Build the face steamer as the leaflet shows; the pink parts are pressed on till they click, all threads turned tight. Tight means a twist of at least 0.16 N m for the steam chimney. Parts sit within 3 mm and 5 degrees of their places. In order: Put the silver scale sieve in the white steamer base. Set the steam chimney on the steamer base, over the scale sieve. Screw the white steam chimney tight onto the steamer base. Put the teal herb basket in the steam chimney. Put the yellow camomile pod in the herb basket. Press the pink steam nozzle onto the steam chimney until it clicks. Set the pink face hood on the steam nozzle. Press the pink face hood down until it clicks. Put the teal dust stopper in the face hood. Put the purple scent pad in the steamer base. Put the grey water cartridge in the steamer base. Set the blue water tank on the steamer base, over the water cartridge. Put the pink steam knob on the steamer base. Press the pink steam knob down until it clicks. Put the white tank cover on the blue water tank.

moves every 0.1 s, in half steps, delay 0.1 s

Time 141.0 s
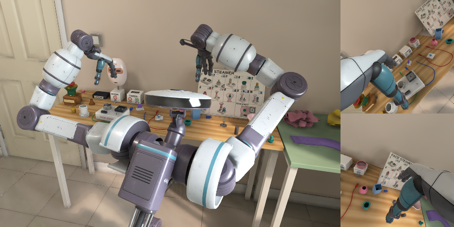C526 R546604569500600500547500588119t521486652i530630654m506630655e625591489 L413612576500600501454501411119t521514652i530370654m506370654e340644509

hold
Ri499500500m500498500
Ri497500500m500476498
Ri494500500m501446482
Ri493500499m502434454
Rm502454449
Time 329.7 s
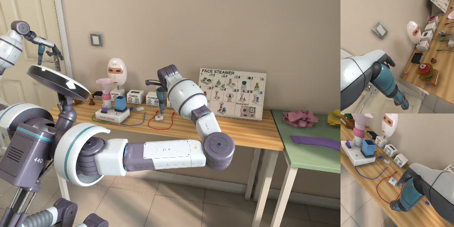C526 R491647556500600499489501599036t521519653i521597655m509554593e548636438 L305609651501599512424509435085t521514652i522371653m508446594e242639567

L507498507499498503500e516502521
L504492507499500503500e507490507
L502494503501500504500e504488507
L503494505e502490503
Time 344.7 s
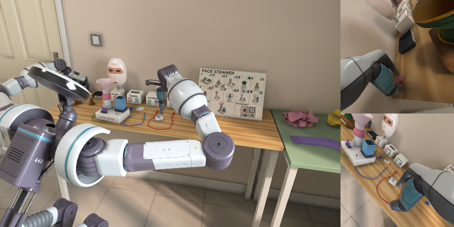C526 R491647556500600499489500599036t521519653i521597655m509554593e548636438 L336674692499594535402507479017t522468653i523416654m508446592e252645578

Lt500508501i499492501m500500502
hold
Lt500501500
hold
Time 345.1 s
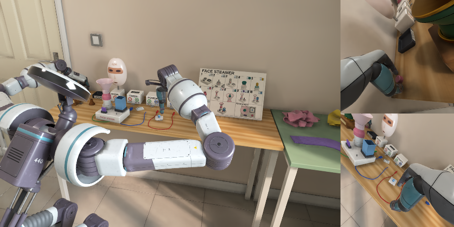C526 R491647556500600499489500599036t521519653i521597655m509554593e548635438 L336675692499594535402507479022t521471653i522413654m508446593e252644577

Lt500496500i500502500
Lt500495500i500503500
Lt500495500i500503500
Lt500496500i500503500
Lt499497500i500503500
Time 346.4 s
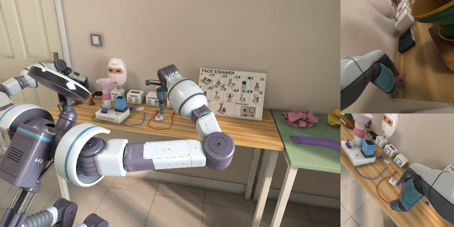C526 R491647556500600499489500599036t521519653i521597655m509554593e548635438 L336675692499594535402507479009t521462653i523419654m508446592e252644577

Lm500500496
L500492500t501489497m500500496
L500478500m500500496
L507458496m500500496
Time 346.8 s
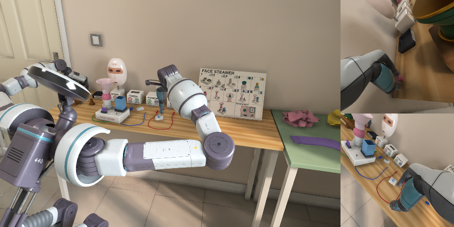C526 R491647556500600499489501599036t521519653i521597655m509554593e548635438 L336674692499594535402507479007t521461653i523420654m508446587e252644577

L515440490m500500496
L528426477500502500500
L542418465m500500496
L553418453500502500500
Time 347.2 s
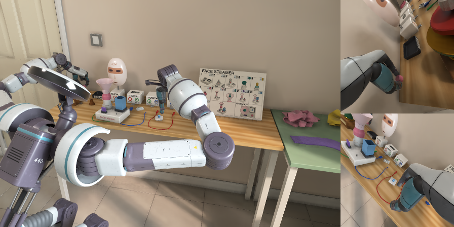C526 R491647556500600499489501599036t521519653i521597655m509554593e548635438 L340662689500594535402507480007t521461653i523420654m508446582e253641578

L561422443500504500500e510484508
L564430437m500498499e510486508
L568436432498504501500e514486510
L568436429e514482510
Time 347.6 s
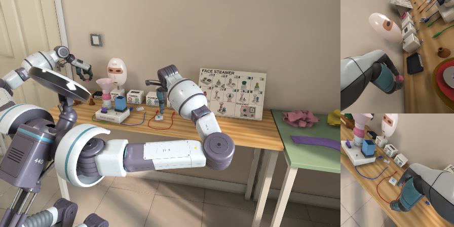C526 R491647556500600499489501599036t521519653i521597655m509554593e548636439 L352646677500593536402507482008t521461653i523420654m509445579e255638580

L568440425500504500500e514482510
L567446423e514482510
L565446421499504498500
L564450419497504499500
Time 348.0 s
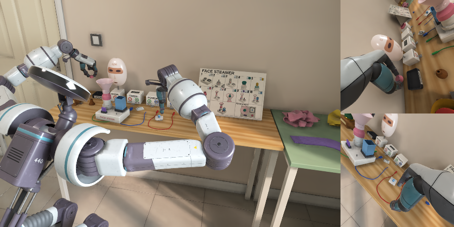C526 R491647556500600499489501599036t521519653i521597655m509554593e548635438 L366634662500593536402507484008t521461653i523420654m509444579e258634582

L563450418497504499500
L564454415498504501500e525478517
L563454413500504500500
L564456412500504500500
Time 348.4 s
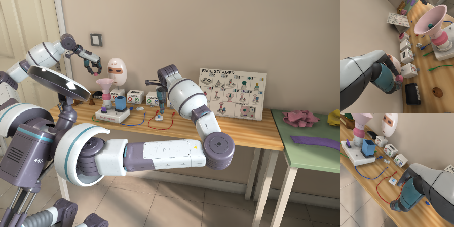C526 R491647556500600499489501599036t521519653i521597655m509554593e548635438 L379624645501594535401506486008t521461653i523420654m509444579e262629584

L562458412499504498500
L563460411497504499500e536470519
L562462409497504499500e539470520
L562466409500504500500e542470520
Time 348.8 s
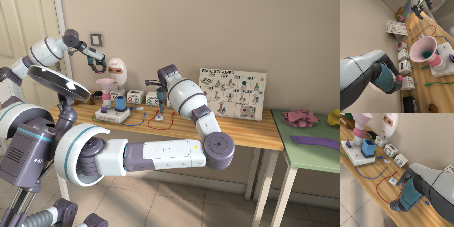C526 R491647556500600499489501599036t521519653i521597655m509554593e548635438 L392616626502594535401507489008t521461653i523420654m509444579e268623587

L561470407500504500500
L562474404500504500500
L563478403498504501500e547462517
L564486405499504498500e554464517
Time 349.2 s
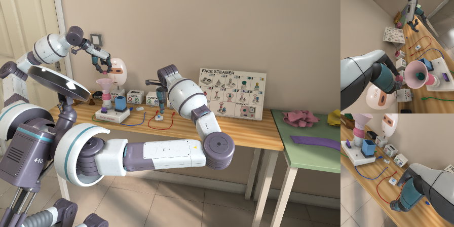C526 R491647556500600499489501599036t521519653i521597655m509554593e548635438 L405610607503594535401507491008t521461653i523420654m509444579e277615591

L564496405499504498500e553466515
L561512410500504500500e549468513
L553528420498504501500e544476512
L544548435e532492512
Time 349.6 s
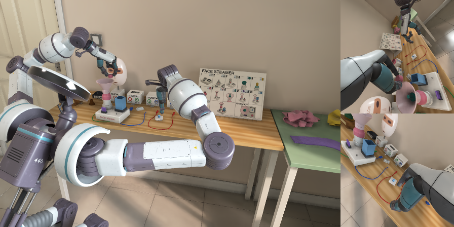C526 R491647556500600499489501599036t521519653i521597655m509554593e548635438 L416610590504594535400507493008t521461653i523420654m509444579e288608594

L533564452499502498500e520510513
L522584469499502498500e509526513
L511598483e496540512
L503608493e486550512
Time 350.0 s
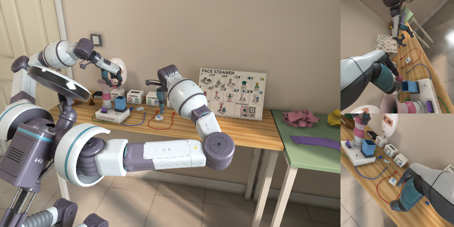C526 R491647556500600499489500599036t521519653i521597655m509554593e548635438 L424624579504594535400506495008t521461653i523420654m509444579e293608596

L501614497499502498500e482554509
L500610500e483550507
L499602498e484546505
L499582498e492540505
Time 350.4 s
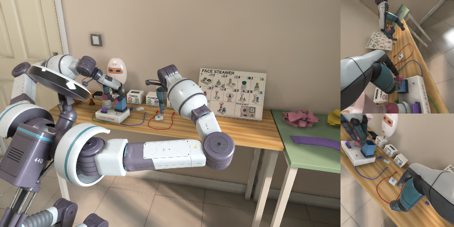C526 R491647556500600499489500599036t521519653i521597655m509554593e548635438 L424647579505594534400507495008t521461653i523420654m509444579e290618598

L500558500
L500532500
L499514498
hold
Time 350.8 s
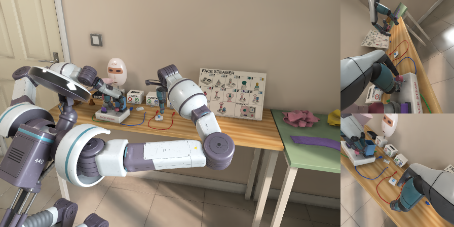C526 R491647556500600499489500599036t521519653i521597655m509554593e548636439 L424657579505594534400507495008t521461653i523420654m509444579e289624599

hold
hold
L500502500
L500506500
L497508499501500502500
